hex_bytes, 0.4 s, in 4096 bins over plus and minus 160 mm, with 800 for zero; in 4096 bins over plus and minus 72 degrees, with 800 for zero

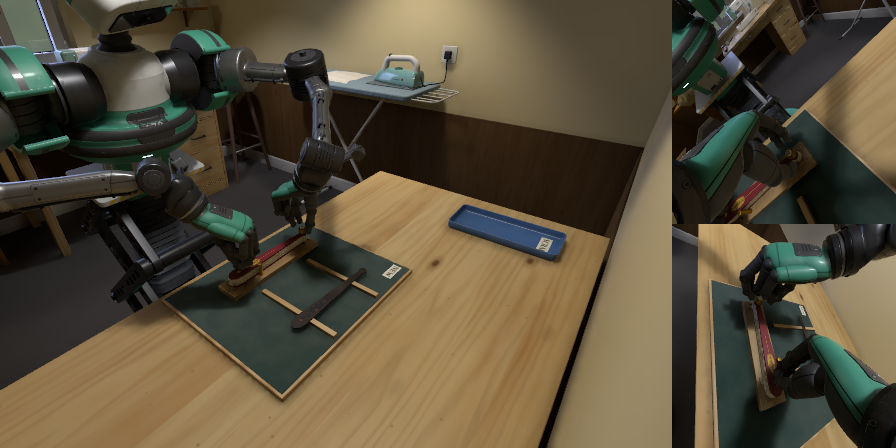R -189 438 580, 0 100 0, 98 0 19, 0, tips 15 41 124, 24 50 125, 7 50 126, -10 41 60, -22 40 55. L -79 436 712, 1 100 2, 64 0 -77, 29, tips 15 -25 124, 24 -69 125, 6 -69 125, -10 -40 66, -22 -39 60. Base. Camera 508, 0 52 85, 100 1 0

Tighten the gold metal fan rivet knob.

800800800800800800FFF8008008008008008008008008008008008008008008008007EE807809802313B2B800800800800800800800800800800800800800800800800800800
